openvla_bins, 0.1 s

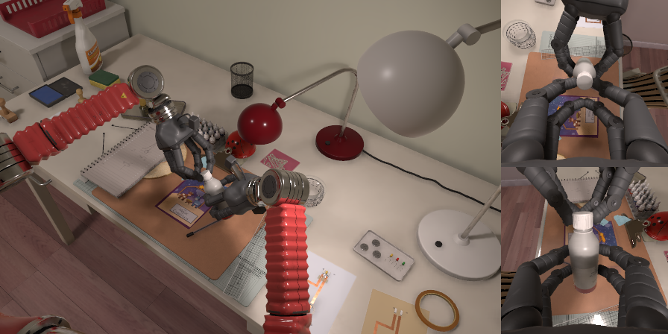R -75 69 924, -59 12 80, 63 -56 54, 35, tips 18 -25 146, 18 25 146, -18 25 146, -18 -26 146. L -121 15 917, 44 83 34, -56 55 -62, 17, tips 18 16 146, 18 -17 145, -18 -5 145, -18 4 146. Camera 838, 2 -69 -72

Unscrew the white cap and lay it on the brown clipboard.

128 128 128 128 128 128 40 128 128 128 128 128 128 128 128 128 128 128 128 128 129 127 124 120 125 3 128 128 128 128 128 128 128 128 128 128 128 128
